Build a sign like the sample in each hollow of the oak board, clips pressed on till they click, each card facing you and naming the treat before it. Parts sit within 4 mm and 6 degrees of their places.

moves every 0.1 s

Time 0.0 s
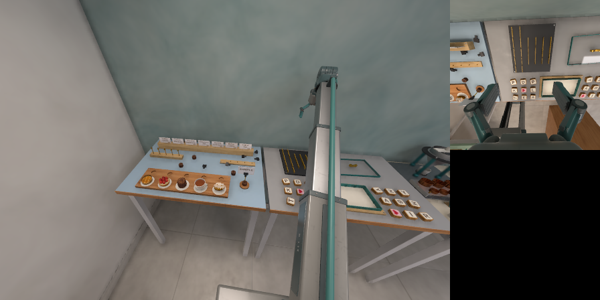C538 R624593446500600500599500486096e616546425

hold
R500501500
Re501501500
Re500500500
Re499499500
Re500498499
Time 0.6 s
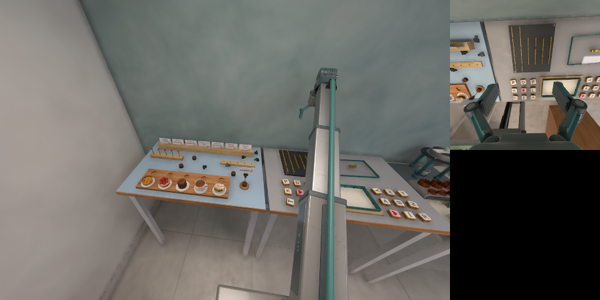C538 R620601452500600500599500487096e612553431

Re499498499
Re500498499
Re500498499
R500500500e499497499
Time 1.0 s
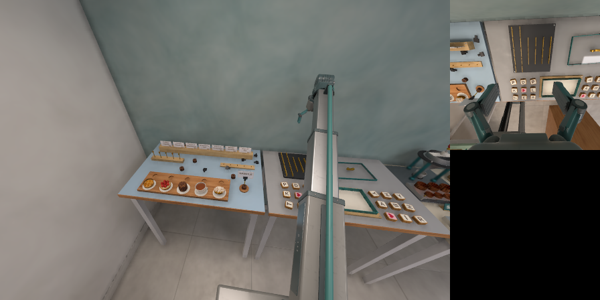C538 R619607449500600500599500487096e611558427

R500499500
hold
hold
hold
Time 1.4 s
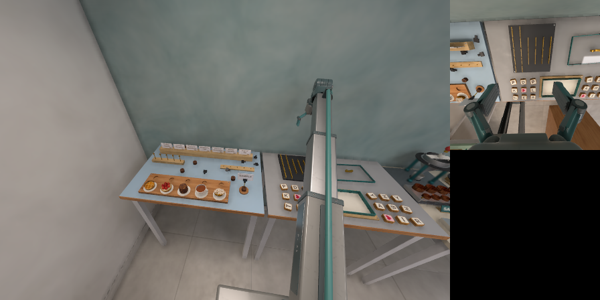C538 R624607446500600500599500487096e616558424

hold
B500504505
B500513516
B500526531
B501539546
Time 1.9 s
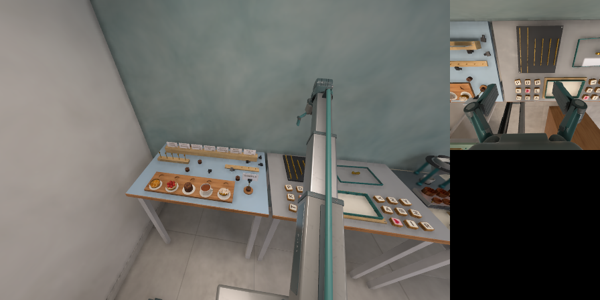C538 R617611449500600500599500489096e609561427

B502550558
B505557568
B508562574
B511564577
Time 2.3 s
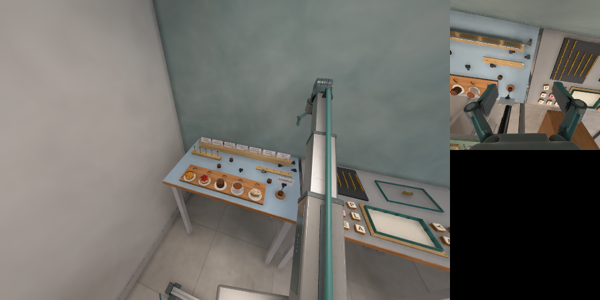C538 R613611453500600500600500490096e605562431

R500500500 B515563576
B518559572
B518552566
B517543556
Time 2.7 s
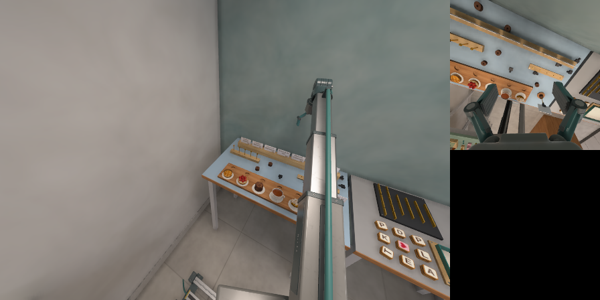C538 R616611451500600499599500489096e608561429

B515533544
B512521529
B506510514
hold
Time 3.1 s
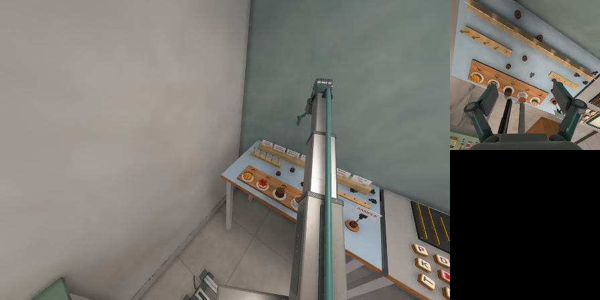C539 R621612443501600499599499488096e613562421

hold
hold
hold
hold
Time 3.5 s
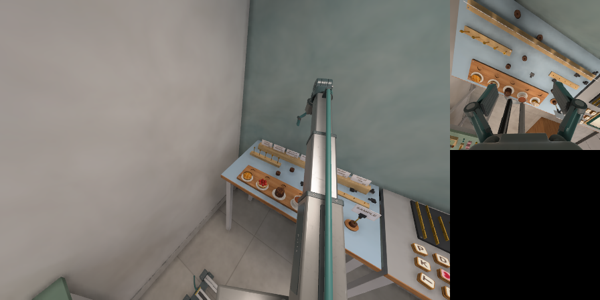C538 R624612448500600500599500488096e615563426

hold
hold
R499510497500505500460
R499521493500512500460
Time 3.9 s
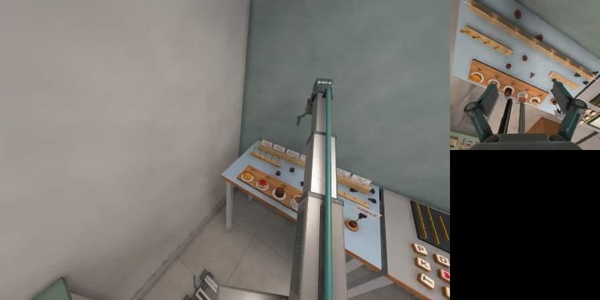C538 R624612448500600500599500487096e615563426

R498540487500521500460
R497557484500529500460
R496572482500532500460
R496581482500531500500
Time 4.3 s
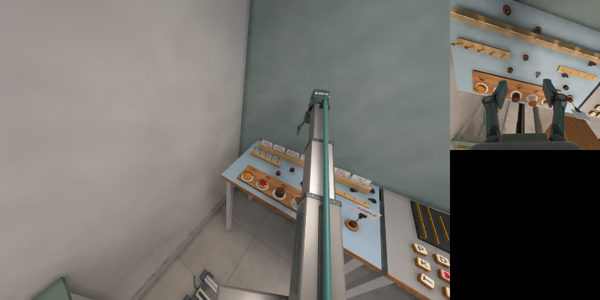C538 R623627444500600500593500462058e614576422

R497586485500525500500
R498588488500519500500
R499588493500512500500
R499588496500507500500
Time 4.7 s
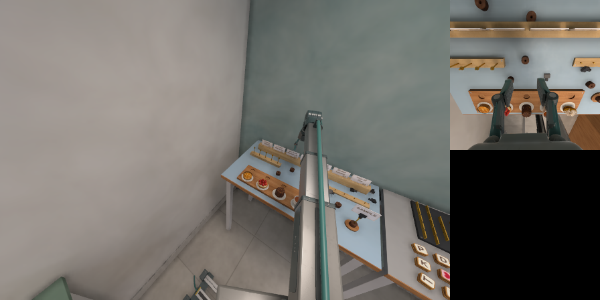C538 R622654440500600500581500441045e613600417

R500585498
R500579499
R500564500
R500547500
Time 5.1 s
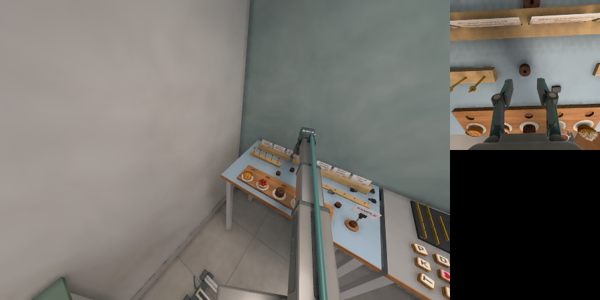C538 R622679439500600499579500439045e613623416

R500528500
hold
hold
hold
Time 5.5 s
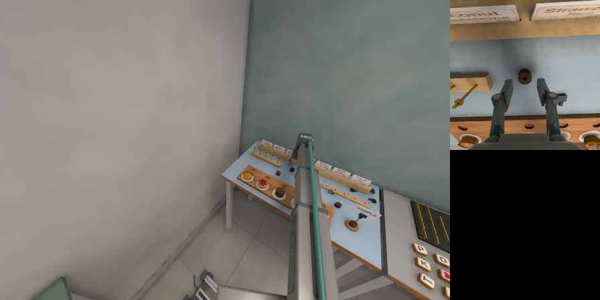C538 R622686439500600500579500439045e613629416

hold
R500507500
R499514500
R499520500
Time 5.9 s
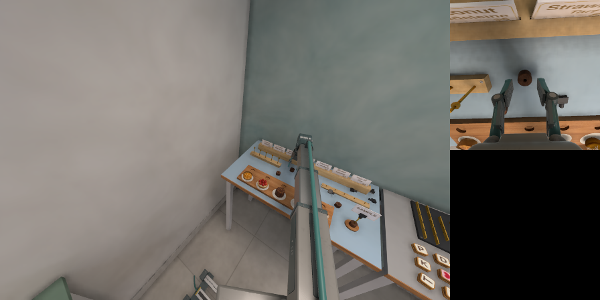C538 R622688440500600500579500439045e613630416

R499521500
R500515500
hold
hold
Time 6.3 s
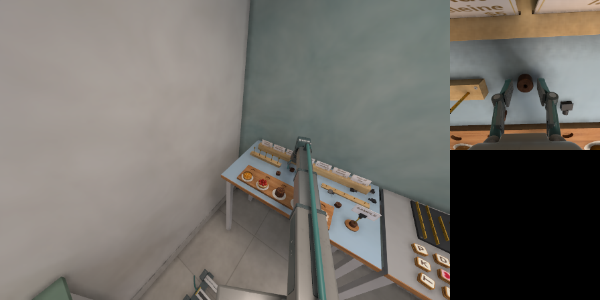C538 R622693439500600500579500439045e613635416

hold
R500500500500500500476
hold
hold
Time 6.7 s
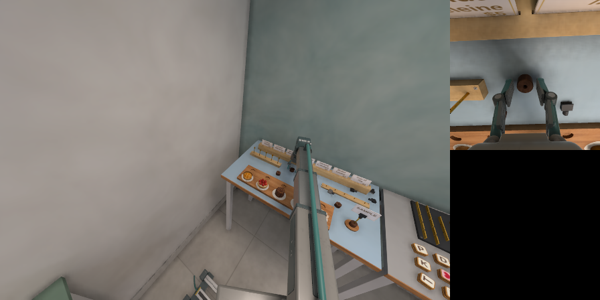C538 R622693440500600500579500439038e613635416

hold
hold
hold
hold
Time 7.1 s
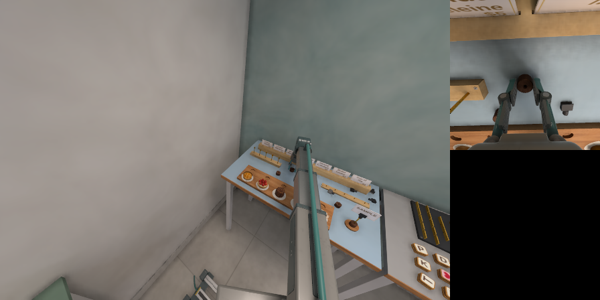C538 R622693440500600500579500439029e613635416

hold
R499492499
R498484497
R492479489
R484481478
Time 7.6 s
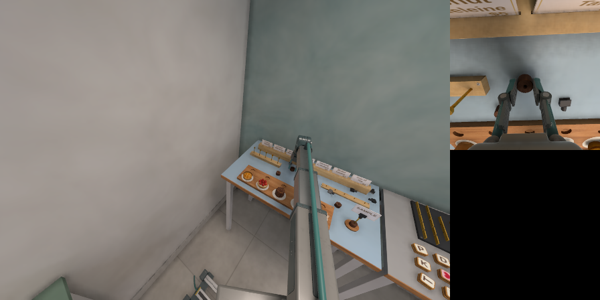C538 R621689439500600500579500439029e613632416

R473486463
R463491450
R456494440
R453496436
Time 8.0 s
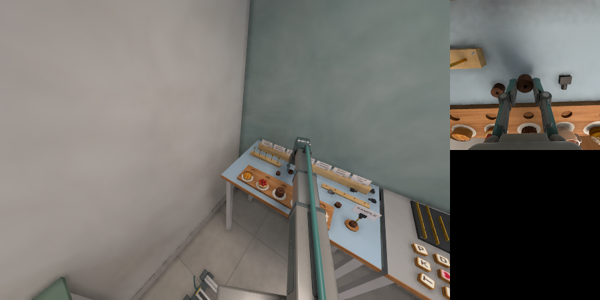C538 R612686425500600500579500439029e603629402

R454497437
R458497442
R466498453
R475498466
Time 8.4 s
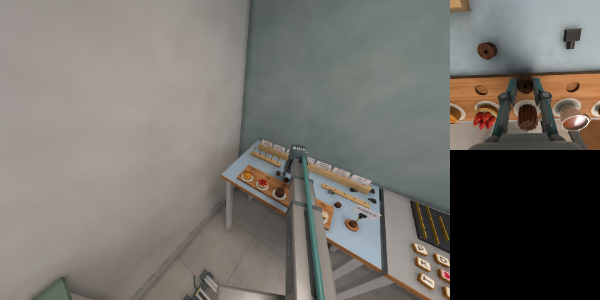C538 R598685407500600500579500439029e591628383

R485499480
hold
hold
hold
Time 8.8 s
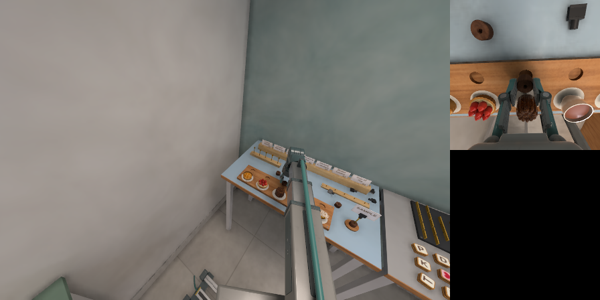C538 R595684402500600500579500439029e588628378

hold
R500506499
R501511499
R501515499
R501515499
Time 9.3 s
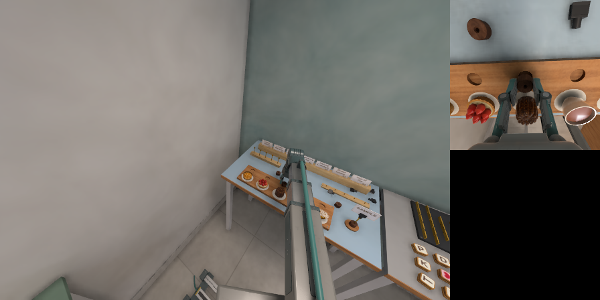C538 R595687402500600500579500439029e588630378

R500513499
R500511500
R500508500
hold
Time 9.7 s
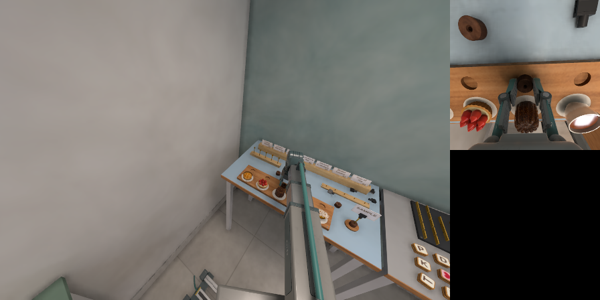C538 R595691402500600500579500439029e588633378

hold
R500501500
hold
hold
R500501500500500500515
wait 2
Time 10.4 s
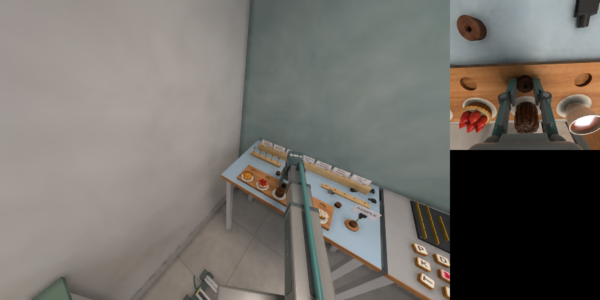C538 R595691402500600500579500439032e588633378

hold
hold
hold
R500495500
R500487500
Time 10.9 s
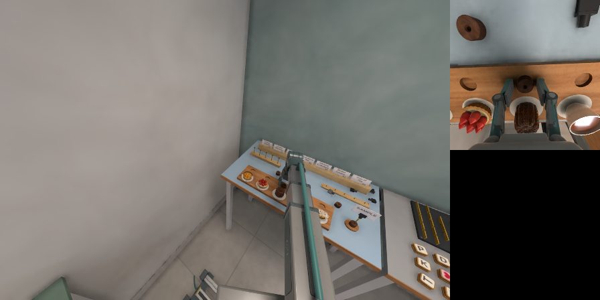C538 R595691402500600500579500439044e588633378

R500482505
R500483513
R500488527
R500493544
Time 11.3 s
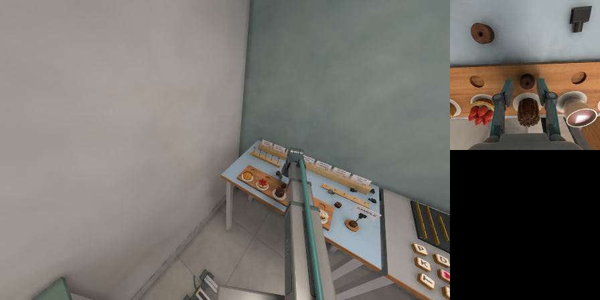C538 R595686405500600500579500439044e588629381

R499498557
R499500566
R499501561
R500501550
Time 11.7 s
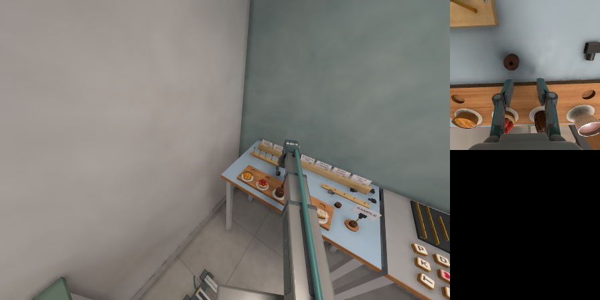C538 R595685423500600499579500439044e588628399

R500500533
R500500518
hold
hold
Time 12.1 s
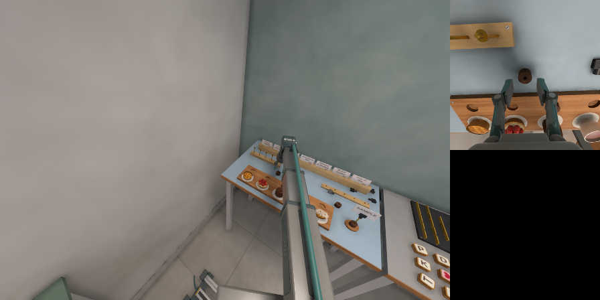C538 R595685431500600499579500439044e589628407

hold
hold
R500508500
R500516500
R501522500
